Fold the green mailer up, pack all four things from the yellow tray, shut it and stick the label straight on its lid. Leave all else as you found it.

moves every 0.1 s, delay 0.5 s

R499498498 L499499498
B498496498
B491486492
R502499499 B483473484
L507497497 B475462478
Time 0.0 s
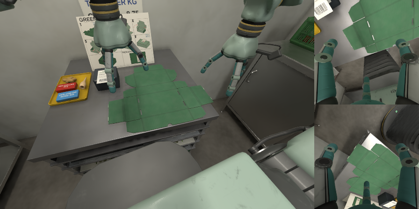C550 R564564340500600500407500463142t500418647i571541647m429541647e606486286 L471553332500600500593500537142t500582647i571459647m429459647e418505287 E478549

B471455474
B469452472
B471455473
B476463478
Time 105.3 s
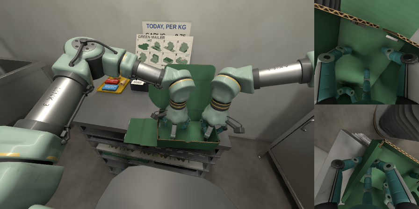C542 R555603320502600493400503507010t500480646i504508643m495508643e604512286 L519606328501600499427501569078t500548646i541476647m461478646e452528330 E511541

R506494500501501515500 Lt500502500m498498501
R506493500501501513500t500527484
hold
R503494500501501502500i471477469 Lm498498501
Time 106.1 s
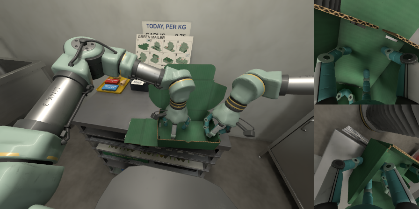C542 R557602320474596494404474509010t500482645i504509644m495509644e620522277 L519606328501600500427501568078t500547647i541475646m460477646e451528330 E511541

R498498500499499484500t500527484
R499499500499499484500i472478470 Li503504501m497498501
R499499500499499484500 Li503505501
R499500500499499486500m528479472 Li504505501m496498501
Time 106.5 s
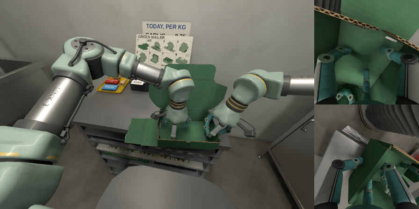C542 R557602320476597494403476509010t500482645i504509644m495509644e619521277 L519606328501600499427501568079t500548647i540474646m459476646e451528330 E511541

hold
Lm496498500
Rt500531480 Lt500501501i505506501
hold
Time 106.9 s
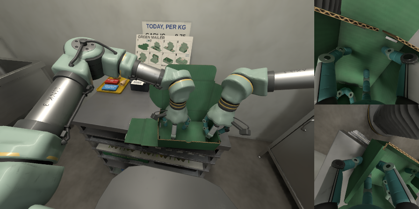C542 R556603320492599493401493508009t500481646i504508644m495508643e610515283 L519606328501600499427501568079t500548646i540475647m459476647e451528330 E511541

Lm495498500
R502499500
R503498500500501502500 Li506507501
R504497500501501507500 Lt500501500
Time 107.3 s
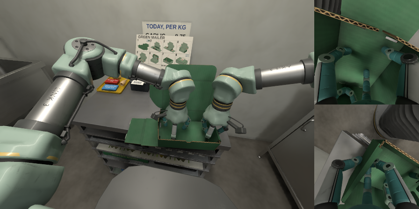C542 R556603320502600493400503507008t500480647i504507643m495507643e604512286 L519606328501600499427501568079t500548646i540475647m459476647e452528330 E511541

R504496500501501511500
R504495500501501513500 Li505506501m498500501
R504494499501501514500t500530481
R504493500501501514500 Lm499500501
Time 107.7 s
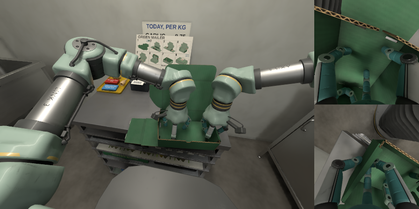C542 R556603320503600493400503507008t500480647i504507643m495507643e604512286 L519606328500600500427501568080t500548647i540475647m458475647e452528330 E511541

R503493500501501510500 Li502503501
R502494500501501506500
Rt500528482 Li501502501m500501501
R501495500
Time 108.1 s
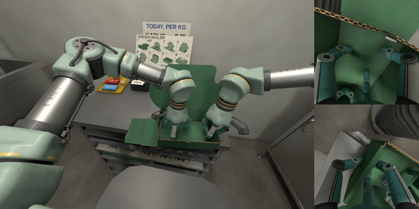C542 R556603320492599493401492508008t500481646i504507644m495507643e610515283 L519606328500600500427501568082t500548647i543478646m457475646e452528330 E511541

Li500501501
hold
Rt500497502i489488490m513488489 Li499500501m501501501
Rt500506502i486487488m515487488
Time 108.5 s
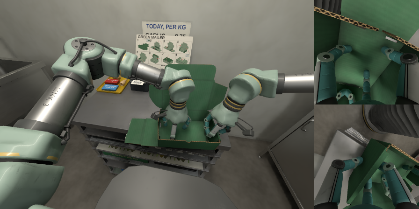C542 R557602320480598494402480509008t500482645i504508644m495508643e617519279 L519606328501600500427501568082t500548647i544478646m457475646e451528330 E511541

Rt500519496m515487488 Lm502502501
Rt500521495 Li499500501
Rt500519494
Rt500518495i486485488 Li498500501m503503500
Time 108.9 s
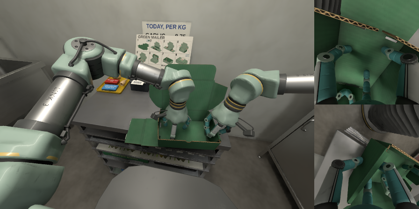C542 R557602320479598495403479509008t500482645i504508644m495508643e617520278 L519606328501600500427501568082t500548647i544478646m457475647e451528330 E511541

Rt500517495i486484487m513485488 Li498499502
Lt500502500m504503500
Rt500518495 Li497499502
Lm505503500
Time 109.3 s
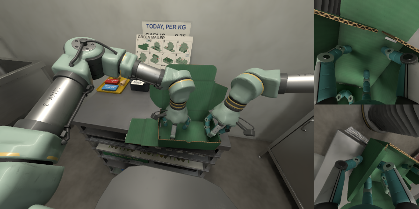C542 R557602320479598495403479509009t500481650i505508644m494508644e617519278 L519606328501600500427501569082t500548647i543477646m456475647e451528330 E511541

Rt500518495 Li497498501
Lm506503500
Li497498501m506503500
hold
Li496497501
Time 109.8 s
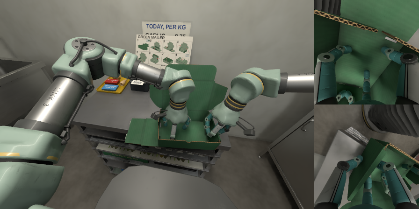C542 R557601320479598495402480509009t500481652i505508645m494508644e617519278 L519606328501600499427501569082t500548646i543477647m456475647e451528330 E511541

Lm506503500
R499501499500500498500t500509497i492492494m507492494 Lm505503500
R498504499499499493500t500500499i501500500m499500500
R497507499499499488500t500498500i502501500m498501500 Li496497501
R496509500499499485500t500497500i504501500m497501500
R496511500499499483500t500497500i504500500m496500500 Li495496501
R497510500499499482500t500493497i509502500m491502500 Lt500502501
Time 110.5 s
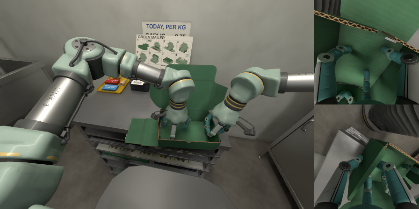C542 R557601321480598495402480509009t500481653i505508645m494508644e617519278 L519606328501600499428501569080t500548646i543477646m458476646e451528330 E511541

R498508500499499485500t500492495i517505501m482506502
Rt500497495i519505501m480506502 Lm504502501
Rt500501497i517504501m482505502 Lt500503501
Rt500504499i512502501m487502501 Lm503501501
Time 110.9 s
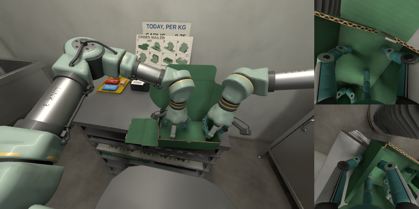C542 R557603321492600494401493508016t500478653i508510645m492511644e612516282 L519607328501600499428501569079t500548646i542477646m459477646e452528330 E511541

Lm502501500
Ri503499501m493499501
Ri497498500m495499501 Lt500504500m502500500
Rt500501499i493498500m497498501 Lm501500500
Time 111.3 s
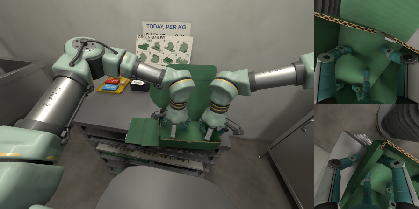C542 R557606320507599493401508507041t500472648i524515646m475516646e602513288 L519606328500600500428501569079t500547647i542476646m460477646e452528330 E511541

Ri492497499m498498501
Ri493497500m499498502
Ri495497500m500498501 Lm501500501
Ri496498500m500498501
Ri496498499m501498500
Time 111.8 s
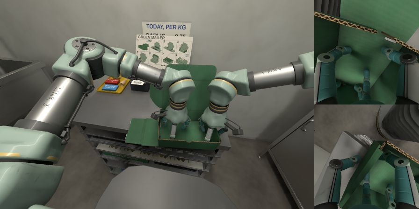C542 R557606321508599493401508507048t500475647i532516647m469517646e602513288 L519606328500600500428500569079t500547647i542476646m460477646e452528330 E511541

Rm502498500 Lm500499501
Ri498498499m502497500
Rm503497500 Li495497502
hold
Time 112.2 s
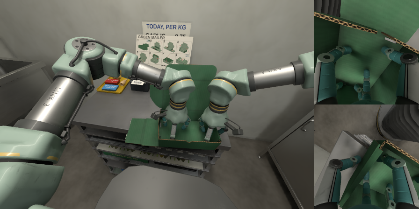C542 R557605321508599493401508507042t500476646i525515647m470516647e602513288 L519606328500600500428501569079t500548647i542476646m459477646e452528330 E511541

Ri499498499m503497500
Rt500502501i497497500m504498500 Lt500502500m500499501
R501501499499500502500t500504500i496497500m506497499 Lt500501500i496497501
R502500498500501506500t500505500
R502500499500501509500t500501500i496497500m506498500
R503499499501501511500i495497500m505498500 Lm499499501
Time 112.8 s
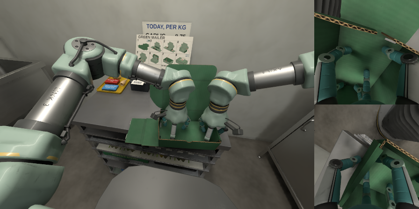C542 R557605321507599493401508507039t500476646i523514647m472515647e602513288 L519606328501600499427501569080t500549647i541476647m459476647e452528330 E511541

R503499499501501512500i500499500m505497500 Lt500499500
R503498500501501512500m505496499
R503499500501501512500m505496499 Li497497501
R503499500500500512500m505496499
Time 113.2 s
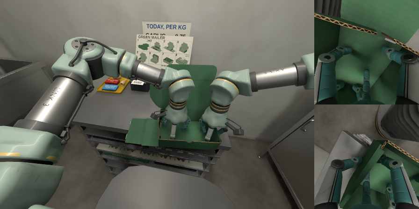C542 R557606321504600493400505507032t500479647i520513647m476514647e603513288 L519606328501600499427501569080t500549647i541476647m459476647e452528330 E511541

R503499499501500512500m505496499 Lm499499500
R502498499501501512500m505496499 Lt500499500
R502498499501501509500m506495499 Li497498500
Lt500498500m498499500
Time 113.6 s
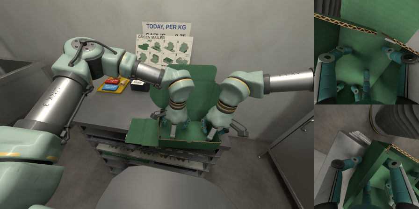C542 R557605320491599494401492508030t500479647i520513647m480513647e611517284 L519606328501600499427501569080t500549647i541476647m459476647e451528330 E511541

Rm506495499 Lm498499501
Rm507494499 Li497498501
Rm507494498
Rm508493498 Lt500498500
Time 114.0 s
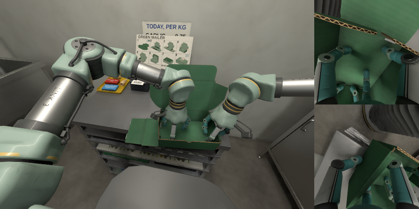C542 R558605320478597495403479509028t500479647i520512647m482512648e618522279 L519606328501600499427501569080t500549647i541475647m459476646e451528330 E511541

Rm508493498
Rm508493498 Lt500497500
Rm508494498
Rt500506498i492495497m509492494 Li497499501m497499501
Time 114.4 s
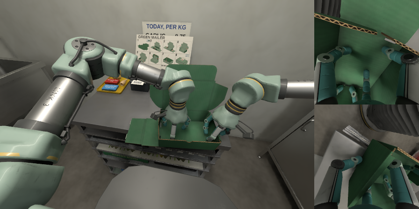C542 R558605321475597495403476509026t500479647i520512647m485511649e620523278 L519607328500600500427501569081t500549646i541475646m459476646e452528330 E511541

Rt500519491i477486487m523484482
Rt500529483i466480474m534478467 Li498499502
Rt500530481i470483474m532479466
Ri473485477 Lm497499502
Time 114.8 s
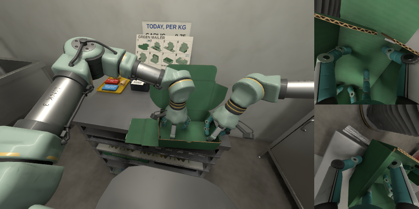C542 R558605321475597495403476509022t500479647i520512647m490508649e620523278 L519607328501600500427501569080t500549646i541475646m459476646e451528330 E511541

Lt500497501i498500502
R500497499
Lm496499501
Lt500498500
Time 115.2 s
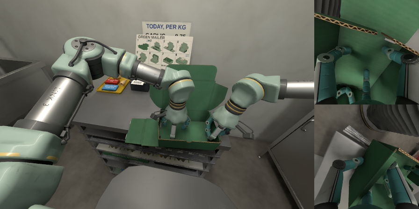C542 R558605320475597495403476509004t500484645i508505641m498503644e620523278 L519606328501600500427501569080t500549646i541475646m459476646e451528330 E511541

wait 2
R499498500499500496500t500526483i476486480m529481470e490491506 Lm495499501
R498498500499499491500t500523486i479488484m526483475e481485512 Li498499501
R498498500499499486500t500521489i482490487m523484479 Lt500498499
R498499500499499484500t500519490i484491489m521485481
R498500500499499483500t500518491i485492490m520486483 Lt500499499
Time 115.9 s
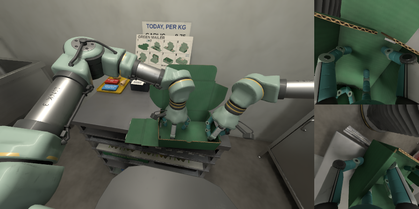C542 R558605320476597495403476509003t500484645i508505642m498503644e619523278 L519606328501600499427501569079t500547647i542476647m459476647e451528330 E511541

R498500500499499484500t500517491i486492491m519487484 Lt500501500m495498500
R499500499499499488500i487493492m518487485 Lt500502500i499499500
Rt500516491 Lm495498500
Ri488494492m517488486 Lt500503501
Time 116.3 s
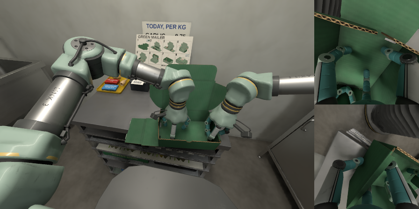C542 R558605320486599494401486508004t500484645i508504642m498503644e615519280 L519606328501600499427501569078t500546647i541476647m459477647e451527330 E511541

Rt500516492i488494493 Li499499501m495498501
hold
Lt500504501
R500499499501500501500t500508496i494497497m509493494
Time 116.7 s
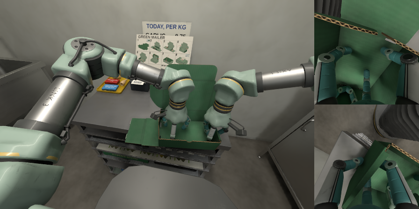C542 R558606321502600493400502507004t500484646i509504642m498503644e606514286 L519606328501600499427501569078t500546646i541476646m459476646e451528330 E511541

R500499499503500502500t500500499i499500500m500499500 Lt500505501i499499502
R500498499505500502500t500498500i501501500m499501500
R500498499506500502500t500498500i502501500m498501500 Li500499502
R499497500505500502500t500497500i503501500m497501500 Lt500505501
R498497502t500492500i508504501m488505500 Lm495497501
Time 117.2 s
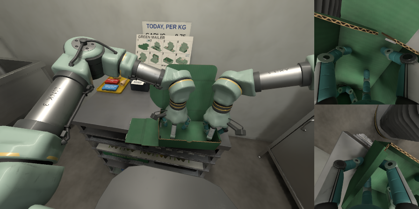C542 R558606321503600493400504507004t500484646i509504642m498503644e604513287 L519606328500600500427500569078t500546646i541476646m459476646e452527330 E511541

R497496504t500487500i516509503m475511500 Lt500505500
R497496504t500491500i519511503m472512500 Lt500506500m496497501
R496496504i518511503m475510500 Li500498501
R496496504i514508501m487505500 Li500498501
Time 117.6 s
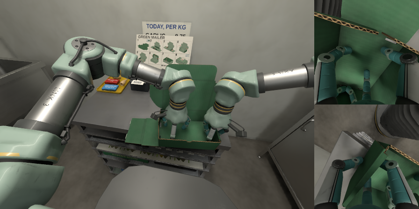C542 R558605321501600497400501508009t500481646i511506643m497505645e606513285 L519606328500600500427500569079t500547647i541477646m458477646e452527330 E511541

R497496504i510505501m501499501 Lt500502500i499499501m499499501
Ri502501501m506497502 Lt500495500i493503500m507503500
Ri494496500m508496501 Lt500490499i488507498m513507498
Ri490494500m507496501 Lt500488499i485508498m515509498
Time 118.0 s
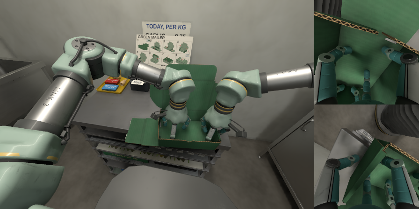C542 R557604322500600500400500507040t500470646i523514645m477514645e607513285 L519606328500600499427501569081t500549647i541477647m457476646e452528330 E511541

Rm506496500 Li487507498m513507498
Rm505496500 Lt500492499i495503500m503502500
Rm504496499 Lt500495500i502499501m497498501
Lt500497501i505498502m494497502
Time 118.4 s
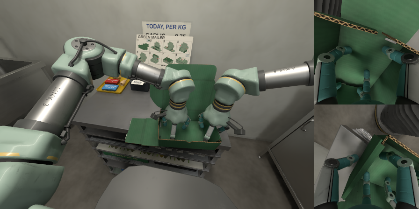C542 R556603323500600500400500507058t500469646i537521647m468519646e606512285 L519606328501600499427501568081t500550647i541476646m458476646e451528330 E511541

R500500499m502497499 Lt500499501i506497502m493496502
Rm501497499 Lt500500501i507496502m492495502
Lm492495502
Rm500498499 Lt500501500i508496502m492495502
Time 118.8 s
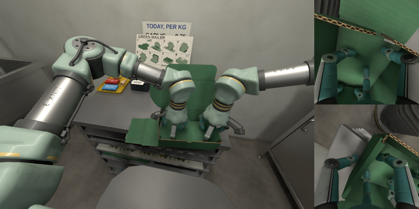C542 R556603323500600500400500507046t500469646i528516647m474516647e606512285 L519607328499600501427499568062t500546646i531481644m470483644e452527330 E511541

Lm492495502
Li508495502
Rm500498499
R500500500t500503501i496498500m504497500 Lt500501501m493496502
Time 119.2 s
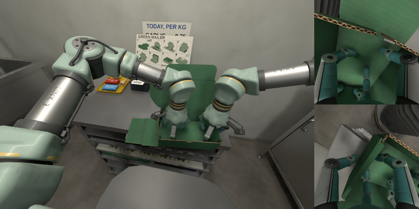C542 R556603323500600500400500507045t500469646i527516647m475515647e606512285 L519607328499600501427499568063t500545646i532482644m469482645e452527330 E511541

R501501503499500499500t500504500
R502502506498500497500t500504500i495497500
R502503508497500496500t500505500i495497500m505497500
R502504510497500495500t500505500i495497500m504497500 Lm495496501
R502504510497500495500t500505500i495497500m504496500
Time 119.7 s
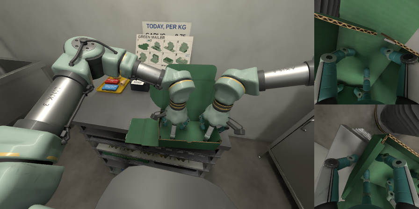C542 R556603323500600500400500507045t500469646i527516647m474515646e606512285 L519607328500600501427500568067t500546646i534481645m466481645e452527330 E511541

R502504510497500495500t500499500i495496500m504496500
R502503507i495496499m503496500
Ri494496499m502496501
R502500502500500502500i494496499m502496501
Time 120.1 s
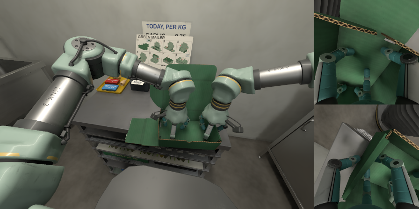C542 R556604325503600498400503507034t500475647i522513647m480513647e604513287 L519606328500600501427500568070t500546646i536480645m464480646e452527330 E511541

R503500501500500506500i494496499m502496501
R504499500501500510500i494495499m503495500
R505499500501501512500i494495499m503494500
R505500499501501512500i494495499m504494500
